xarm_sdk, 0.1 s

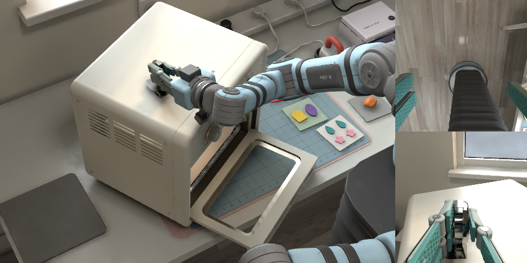R 336 -573 1172, 16 -94 -29, -99 -16 -1, 18. L 537 85 1255, 0 0 -100, 0 -100 0, 120. Camera 809 365 2195, -34 -56 -76, -86 51 1
right.set_servo_cartesian([336.2, -573.4, 1172.3, -178.8, -72.9, -81.9])
right.set_gripper_position(130)
left.set_servo_cartesian([537.0, 85.1, 1255.2, -180.0, 0.2, 0.1])
left.set_gripper_position(850)

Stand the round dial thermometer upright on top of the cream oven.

right.set_servo_cartesian([336.3, -573.2, 1163.8, -179.3, -72.2, -81.4])
right.set_gripper_position(0)
left.set_servo_cartesian([536.5, 85.3, 1255.2, -180.0, 0.2, 0.1])
